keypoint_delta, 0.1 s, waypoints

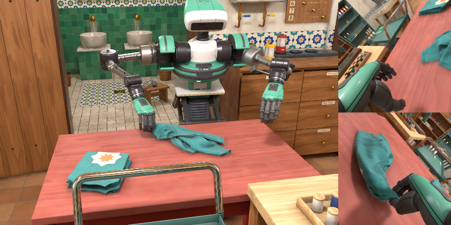R -99 598 1354, 0 100 -1, 53 -1 -85, 0, tips 17 43 122, 21 59 126, 4 57 125, -13 52 122, -28 54 109. L 382 503 1238, -3 100 -4, 45 5 89, 64, tips 15 -7 124, 21 -87 126, 4 -86 125, -13 -87 122, -27 -89 109. Base. Camera 644, -1 36 93, 100 1 0

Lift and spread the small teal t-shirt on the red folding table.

R499499500499501500499501500t499496500i500500499m500503499r500508500l500508500 L494503497498500497504501504t500500500i500499500m500499500r500500500l500501500 B500500500
